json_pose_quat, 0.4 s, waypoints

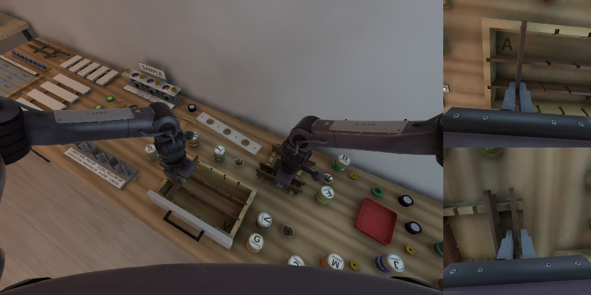R 467 -221 37, 0 0 -100, -87 50 0, 12. L 457 137 89, 0 0 -100, -50 -87 0, 5. Base. Head 0 55. Camera 129 -1 747, 57 0 -82, 0 -100 0
{"right": {"position": [0.467, -0.221, 0.037], "rotation": [0.000, 0.501, -0.866, 0.001], "gripper": 0.012}, "left": {"position": [0.457, 0.137, 0.089], "rotation": [0.001, -0.966, 0.259, 0.002], "gripper": 0.005}, "base": [0.000, 0.000, 0.000], "head": [-0.003, 0.958]}

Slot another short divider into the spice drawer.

{"right": {"position": [0.467, -0.220, 0.037], "gripper": 0.000}, "left": {"position": [0.458, 0.136, 0.083], "gripper": 0.000}, "head": [-0.004, 0.956]}
